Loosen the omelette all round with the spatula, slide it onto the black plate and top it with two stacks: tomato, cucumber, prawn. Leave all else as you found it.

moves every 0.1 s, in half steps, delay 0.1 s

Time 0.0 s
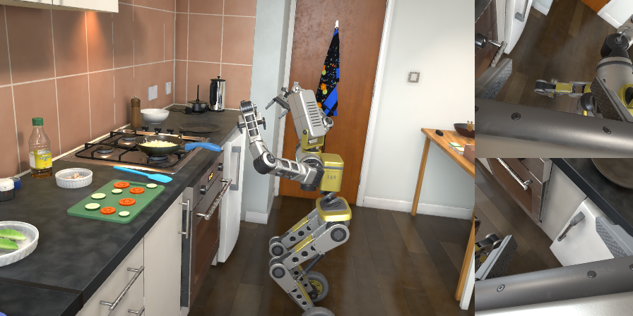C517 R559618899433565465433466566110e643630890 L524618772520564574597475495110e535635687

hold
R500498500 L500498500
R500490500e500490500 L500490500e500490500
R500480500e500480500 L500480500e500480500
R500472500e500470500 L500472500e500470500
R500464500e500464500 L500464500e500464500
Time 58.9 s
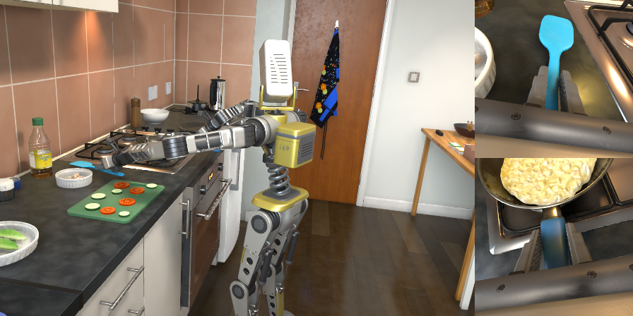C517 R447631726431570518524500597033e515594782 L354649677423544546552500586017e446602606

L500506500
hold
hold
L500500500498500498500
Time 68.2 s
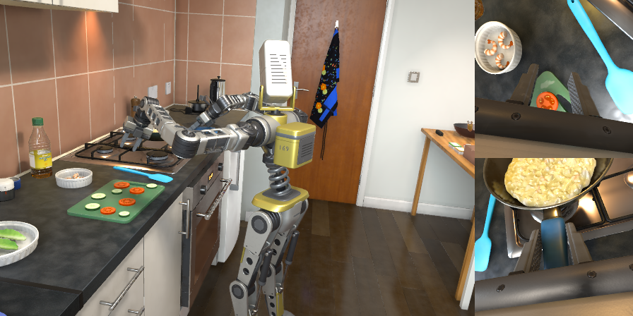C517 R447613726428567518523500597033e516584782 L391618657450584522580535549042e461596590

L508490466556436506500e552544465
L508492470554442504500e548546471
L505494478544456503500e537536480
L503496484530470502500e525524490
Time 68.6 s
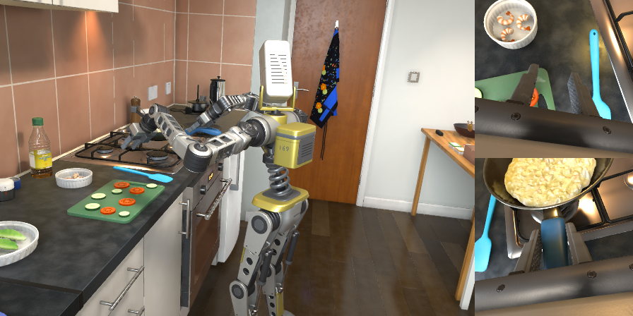C517 R447613726427566518523500597033e516584782 L392616650435571527547509588042e472605583

R500492500503500510500 L503498492516484501500e515512493
L502500496506494500500
hold
R500494502501500510500
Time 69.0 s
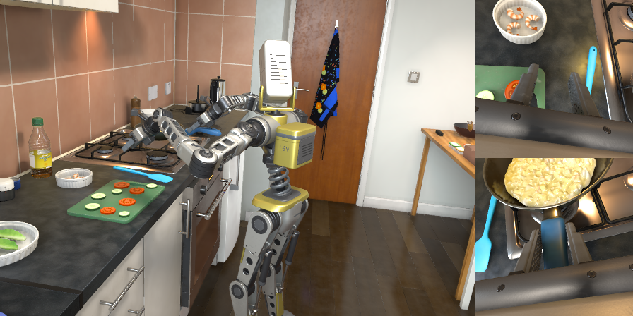C517 R447613726427565518523499597033e516584782 L393616649431567527537500593042e474607583

L500498500
hold
hold
R500492498503500508500
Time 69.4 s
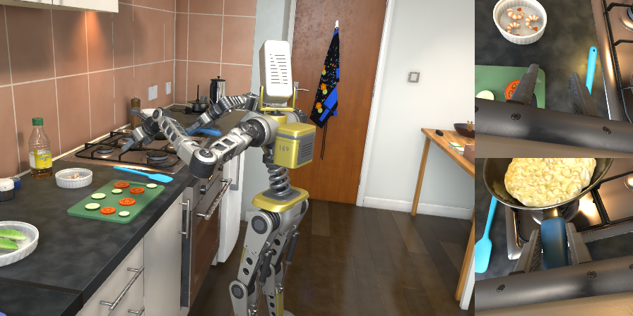C517 R447613726426565518523500597033e516584782 L392616649431567527537500593042e473607583

R501494512503504508500
R500498534503510508500
R500502562501518508500
R500504586501524508500
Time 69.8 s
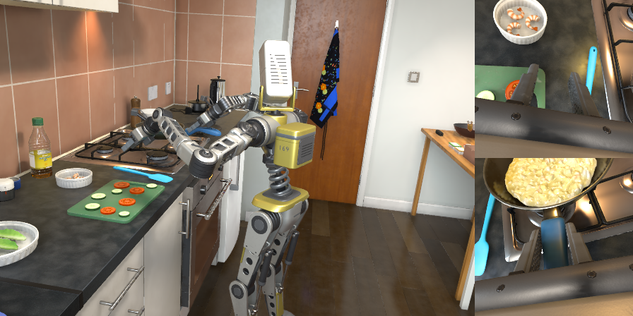C517 R446614731427564522528500596033e518585785 L392616649431567527537500593042e473607583

R501506606503528508500
R500508618503530508500
R502510624504532506500e542502537
R502508624504534506500e536504531
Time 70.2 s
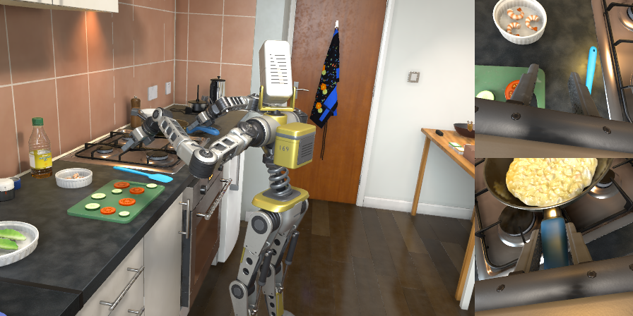C517 R446617755433564536548500588033e527587794 L392616649431567528537500593042e473607583

R502506622503534508500e530508524
R504510621503532508500
R504510623506532506500
R504510623506534506500
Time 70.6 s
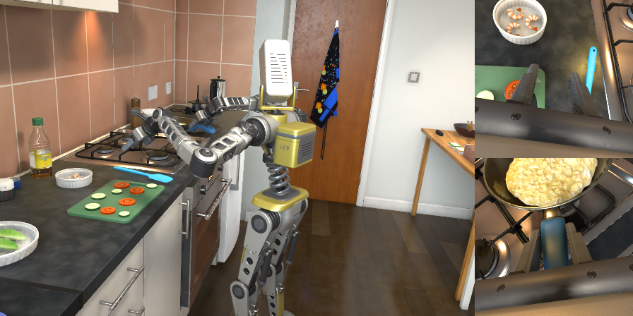C517 R446620782444565551568501573033e534590799 L392616649431567528537500593042e474606582

R504506621506534506500
R504506619506532506500
R505502607502528506500
R506492589495524508500
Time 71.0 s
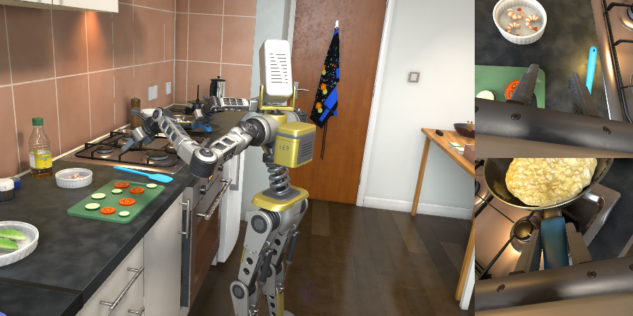C517 R447623808458566563584502554033e537592802 L392616649431567527537500593042e474606582

R504478564487516509500
R503468540479508511500
R502460524473504514500
R503456516473502514500
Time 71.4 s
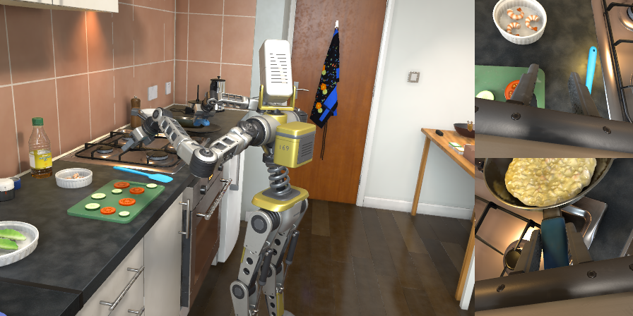C517 R448620821462575553589515543033e540591803 L392616649431567527537500593042e474606582

R503456512477500514500
R503458510481500513500
R503462512483500511500
R503464512485500511500
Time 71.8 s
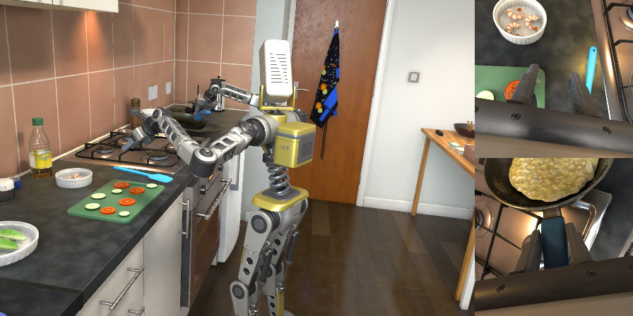C517 R449612823457583535588530538033e541589804 L392616649431567527537500593042e474606582

R503468510489500509500
R503472508493500508500
R501474508493500508500
R499478508495500508500
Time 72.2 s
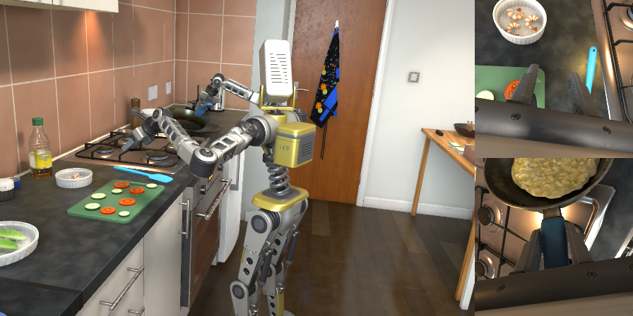C517 R449607826454585524586537534033e541587803 L392616649431567527537500593042e474606582

R502480506497502508500
R502480506497502508500
R502480506498500506500
R502480506498500506500
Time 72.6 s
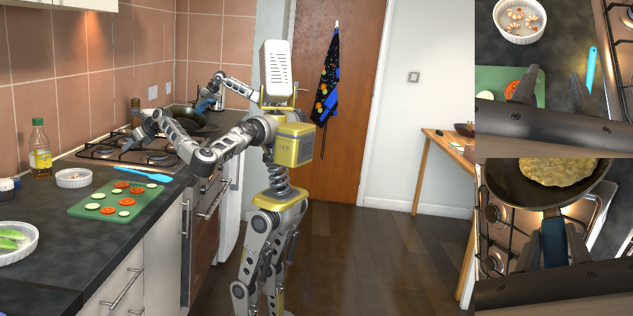C517 R449604827452586517586542530033e540586803 L392616649431567527537500593042e474606582

R502480506498500506500
R502480506500500504500
R500480504500500504500
R500480504500500506500
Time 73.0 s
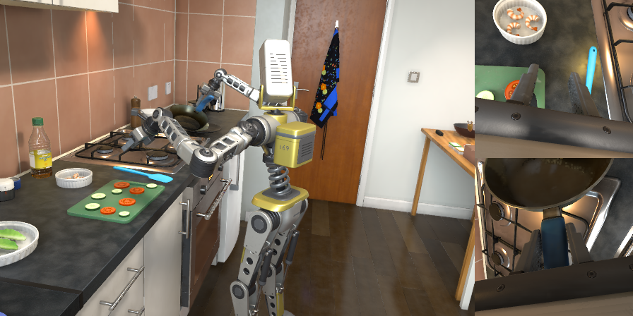C517 R450601828451586512585544528033e539584802 L392616649431567527537500593042e474606582

R502482502498500506500
R502482502496500504500
R500484500496500504500
R498484498496500504500
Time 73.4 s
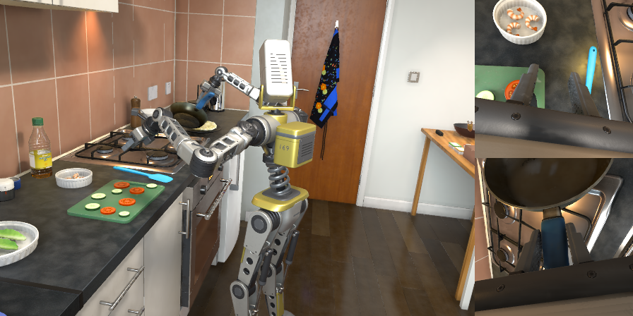C517 R450598829449586509584547526033e538583801 L393616649431567527537500593042e474606582

R500486500496500502500
R500486500498500502500
R500490500500502504500
hold
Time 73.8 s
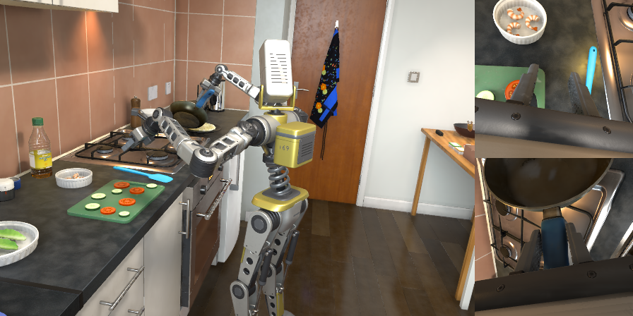C517 R450596828449586505584548524033e537581800 L392616649431567527537500593042e474606582

hold
R500496500502498502500
hold
R500494500502500502500
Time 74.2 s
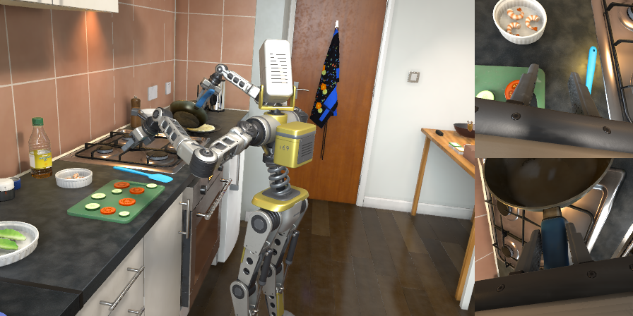C517 R450596828449586505584548524033e537581800 L392616649431567527537500593042e474606582

hold
hold
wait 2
R498494500
hold
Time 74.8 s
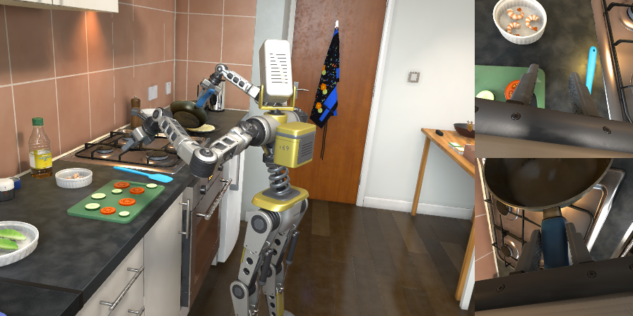C517 R450596828449586505584548524033e537581800 L393616649431567527537500593042e474606582

hold
hold
R497498488510500501500
R492500473518500499500
R489504455526498496500
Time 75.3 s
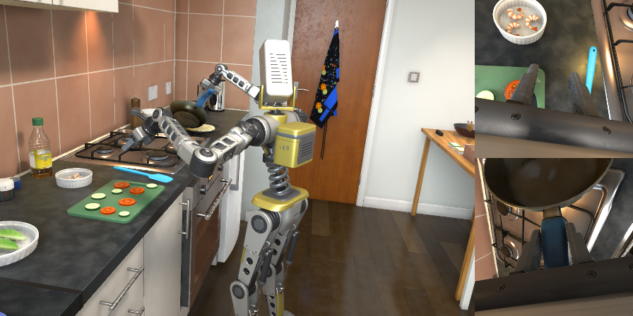C517 R449596827450586508585546525033e537581800 L393616649431567527537500593042e474606582

R488506441530496494500
R487508425534492496500
R488512413532486500500
R493516401528478502500
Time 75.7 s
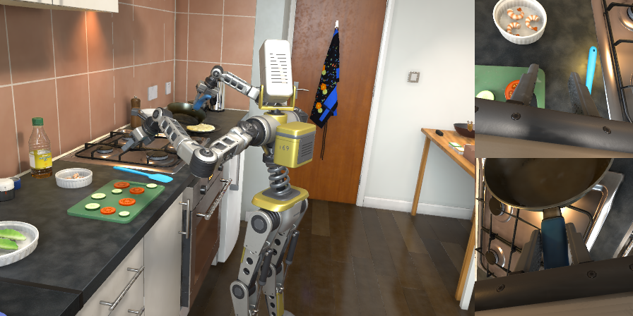C517 R446598813453584527586535538033e538583801 L392616649431567527537500593042e474606582

R497518394526472504500
R500520388524468506500
R500522384522466505500e492500495
R498522384522466505500
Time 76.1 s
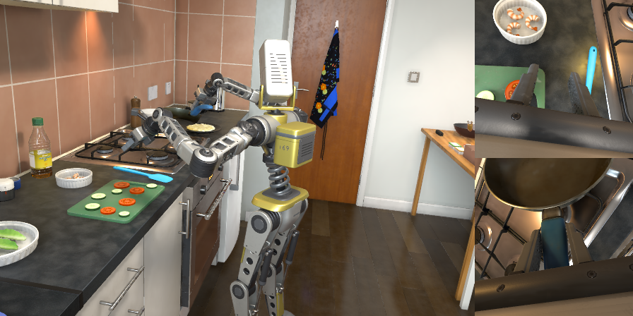C517 R446604790446578530574528561033e538584801 L392616649431567527537500593042e474606583

R500520384524466506500
R500520384522466505500
R500522384522468505500
R500522384522468507500
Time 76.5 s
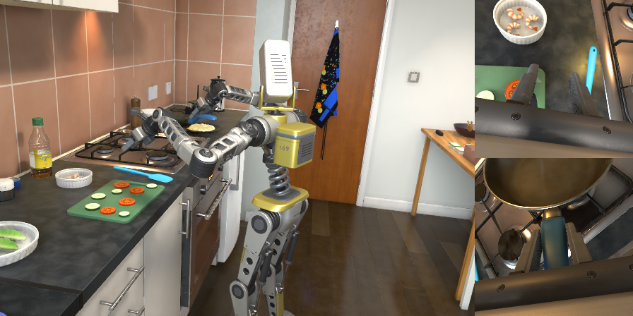C517 R446609764437572527556519581033e531585797 L393616649431567527537500593042e473606583

R502522384522466507500
R502522386522466505500
R501524392520470505500
R500530410516476507500
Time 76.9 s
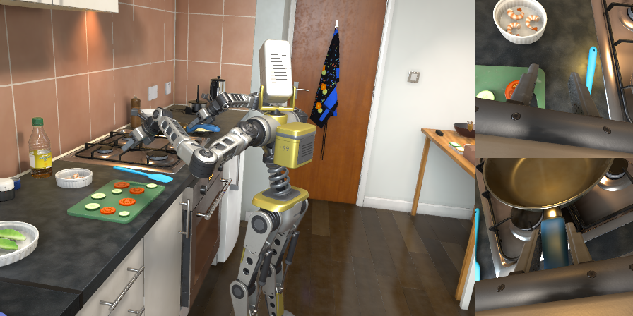C517 R447615739429567521533506594033e521585788 L393616649431567527537500593042e473606583

R501538432514480507500
R501542458508488505500e479512479
R501544478504494500500e487516487
R500540494500498498500e494520496
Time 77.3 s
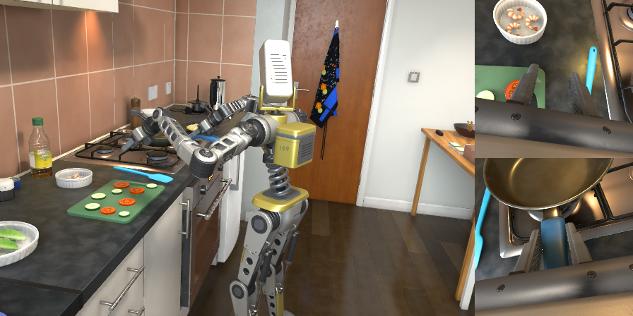C517 R447624726426565516521500598033e516588783 L392616649431567527537500593042e474606583

R500534498498500496500e498516500
R500520500498500496500
R502516500498502494527
hold
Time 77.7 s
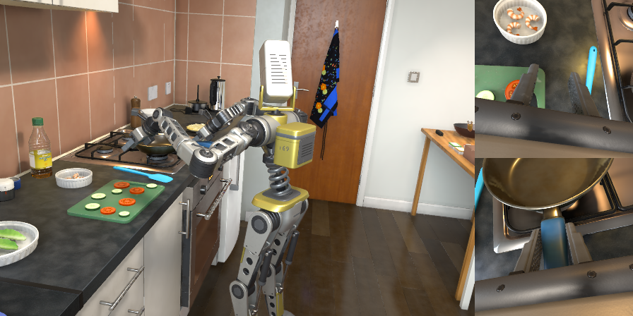C517 R447630725428568515520500598033e516591783 L393616649431567527537500593042e473607583

R502504500498500496500
hold
R500498500500500500500
R502486500502500502500
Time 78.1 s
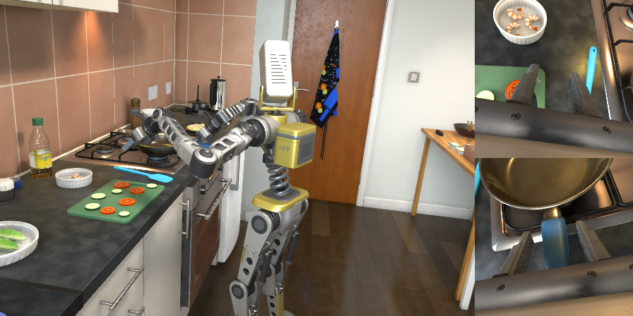C517 R447631725430569515521500598060e516591783 L393616649431567527537500593042e473607583

R504470500502502506500
R506454504503504510500
R507444513503502514500
R510448533503500512500
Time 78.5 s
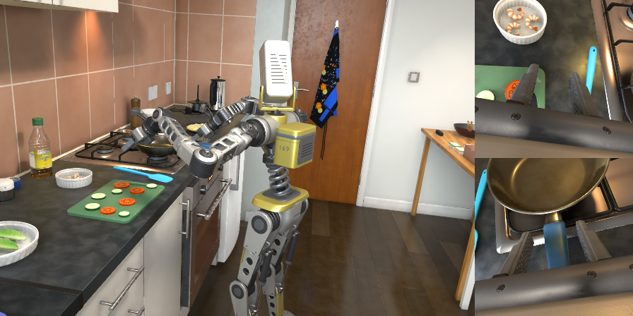C517 R448623726426565517522500597060e517587784 L393616649431567527537500593042e473607583

R510460553501498510500
R509476577501496508500
R509490597502494506500e581504570
R511500607500492504500e594512568
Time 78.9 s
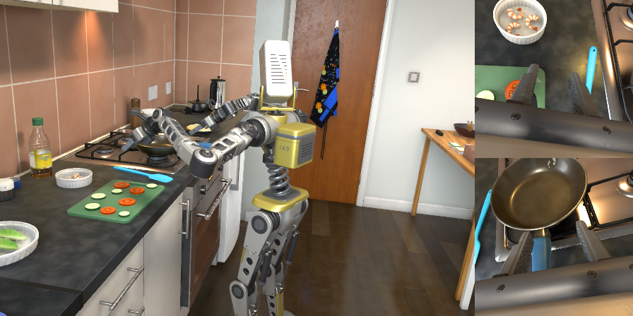C517 R450616739421559516520500598060e530586796 L393616649431567528537500593042e474606583

R511504611500492502500e598520561
R509506611502492502500e599518551
R509504609502492502500e594516538
R509502603500492502500e586510528
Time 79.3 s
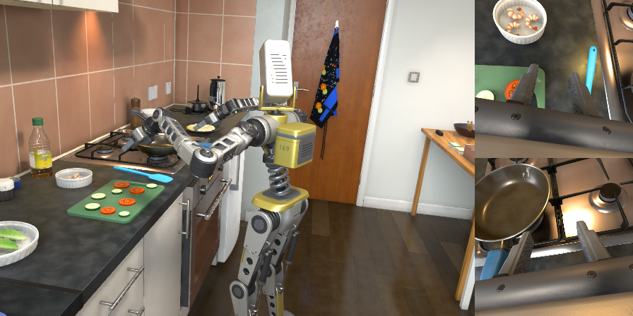C517 R452617763419557512514500599060e551590808 L393616649431567528537500593042e474606583

R508502593500492502500
R505502573502494502500
R504502552500496502500
R502502528 L500500500
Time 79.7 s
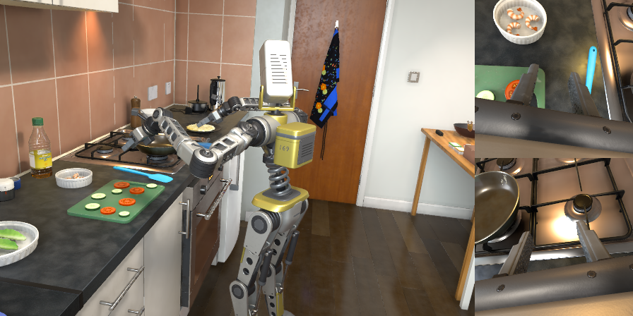C517 R453617782418556507509500600060e563592811 L393616649431567527537500593042e473606583

hold
hold
hold
hold
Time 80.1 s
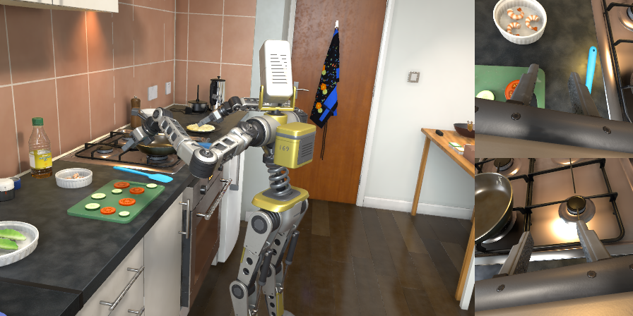C517 R453617784417556507508500600060e564592811 L393616649431567527537500593042e473606583

hold
R500500498
hold
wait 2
B498500504
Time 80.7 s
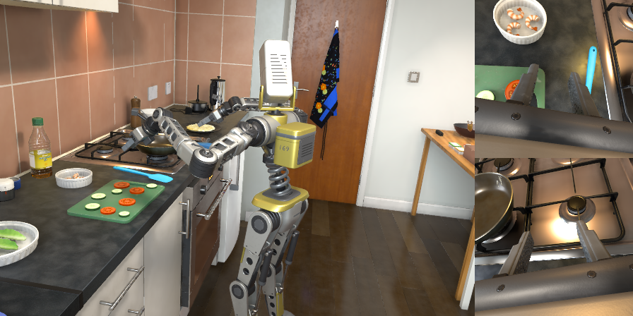C517 R453617784417556507508500600060e564592811 L393616649431567527537500593042e473606583

B493500516
B486500532
R500498496 L502500494 B479499547
R500498494 B473498558
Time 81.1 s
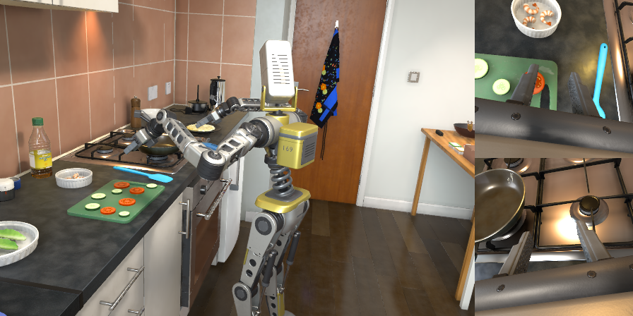C517 R449618772417556499500500600060e557592808 L401616632429567521529500596042e487606573

B470498565
L502498498 B469498568
R500500500 B470498566
B473499559
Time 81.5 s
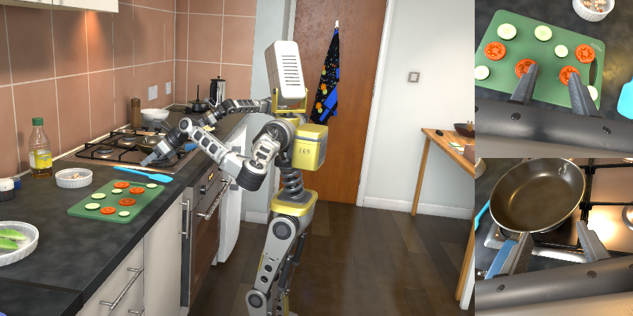C517 R445617742419556483480500598060e544592800 L426616596426567507509500600042e523607556

B479499548
L498500504 B485499534
R498502504 B492500518
hold
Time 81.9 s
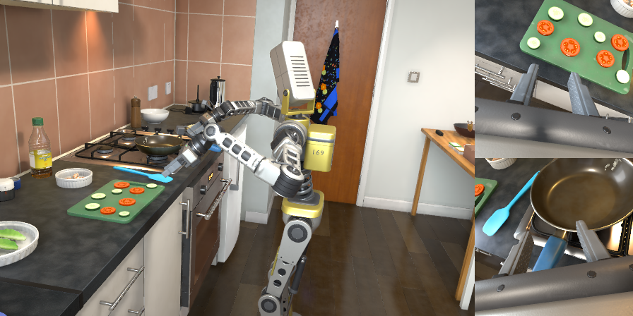C517 R446617726421556474469500595060e537592795 L443616579426567499498500600042e543607550

R500502504 L496502504
hold
hold
hold
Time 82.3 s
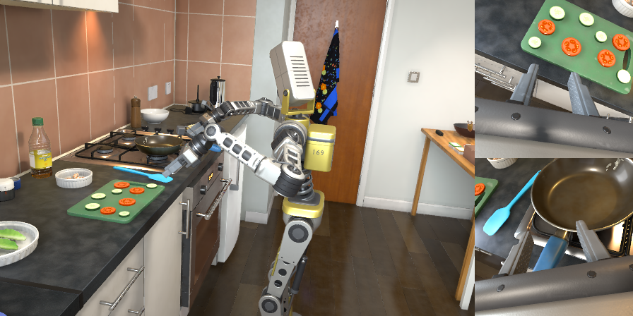C517 R446618727421556474469500595060e537592795 L442616580426567499498500600042e542606550

L500500498
hold
hold
L498502502500500500528
L483510507500500502500
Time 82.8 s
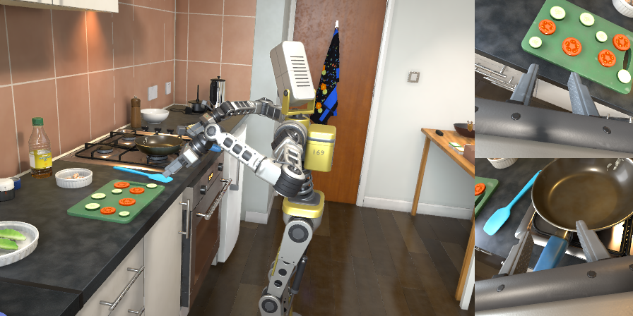C517 R446618727421556474469500595060e537592795 L442616579426567499498500600054e542606550

L467520512500502504500
L446534520500504506500
L430542527499504508500
L418550533501504510500
